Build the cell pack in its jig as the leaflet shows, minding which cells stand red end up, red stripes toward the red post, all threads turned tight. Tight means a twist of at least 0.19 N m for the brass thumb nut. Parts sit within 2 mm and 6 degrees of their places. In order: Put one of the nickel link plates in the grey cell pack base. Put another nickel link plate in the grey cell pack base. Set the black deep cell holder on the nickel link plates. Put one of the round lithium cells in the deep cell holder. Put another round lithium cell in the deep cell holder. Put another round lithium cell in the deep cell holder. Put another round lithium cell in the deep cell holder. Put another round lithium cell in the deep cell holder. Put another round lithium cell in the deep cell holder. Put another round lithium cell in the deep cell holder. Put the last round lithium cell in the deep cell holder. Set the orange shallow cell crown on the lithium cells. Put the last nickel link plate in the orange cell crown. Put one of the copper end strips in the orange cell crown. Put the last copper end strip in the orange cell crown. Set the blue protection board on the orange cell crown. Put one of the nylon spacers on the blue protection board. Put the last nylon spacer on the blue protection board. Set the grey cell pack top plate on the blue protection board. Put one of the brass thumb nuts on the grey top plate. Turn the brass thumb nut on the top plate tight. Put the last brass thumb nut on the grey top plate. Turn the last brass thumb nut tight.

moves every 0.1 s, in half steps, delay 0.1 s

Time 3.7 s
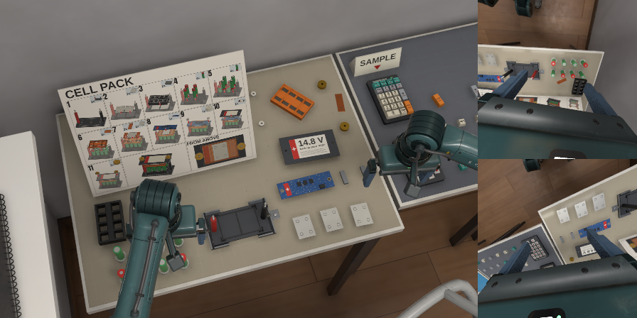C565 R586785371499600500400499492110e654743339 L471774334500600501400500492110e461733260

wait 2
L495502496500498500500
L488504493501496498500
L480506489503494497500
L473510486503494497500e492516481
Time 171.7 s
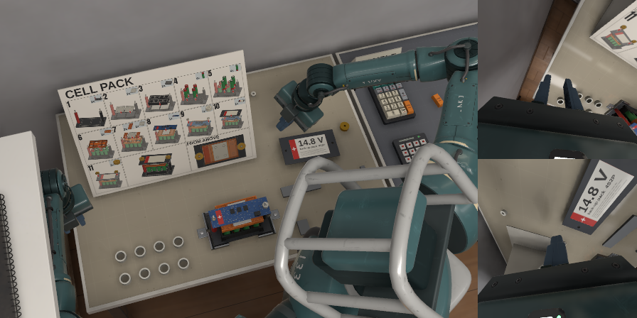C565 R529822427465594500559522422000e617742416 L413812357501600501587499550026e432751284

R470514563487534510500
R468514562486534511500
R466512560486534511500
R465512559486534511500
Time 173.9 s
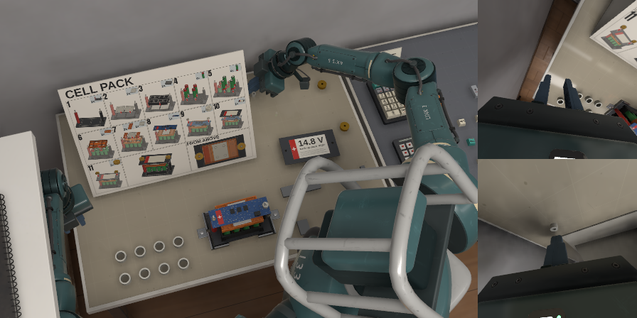C565 R509835458438579499500499400000e597761416 L413812357501600500587499550026e432751284

R507510501
R516504500
R528500500
R538500500
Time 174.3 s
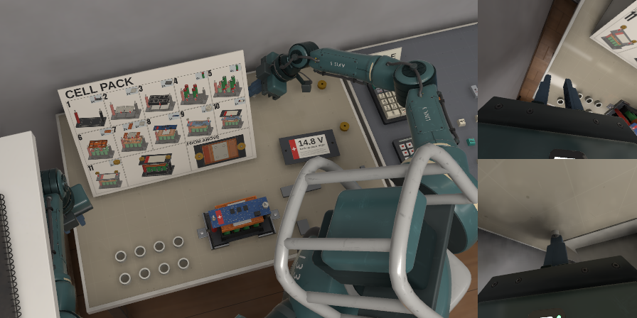C565 R512836459438578500500499400000e599761416 L413812357501600501587499550026e432751284

R544500500
R542500498
R531500500
R520500498
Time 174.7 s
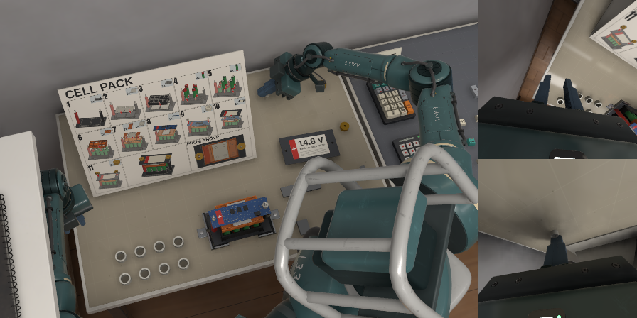C565 R521836459438578500500500400000e607760415 L413812357501600501587499550026e432751284

R510492500
R504484501501498496530
R501486498504494485500
R504492498505490475500
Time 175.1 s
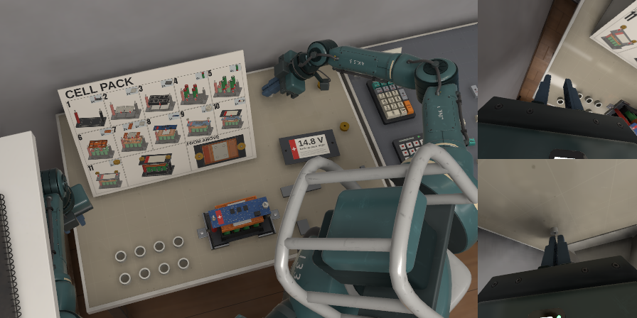C565 R522834458442581500502501400013e608757416 L413812357501600500587499550026e432751284

R506496499504488470500
R507496501505488468500
R509496502507488467500e457472512
R509496502505488468500
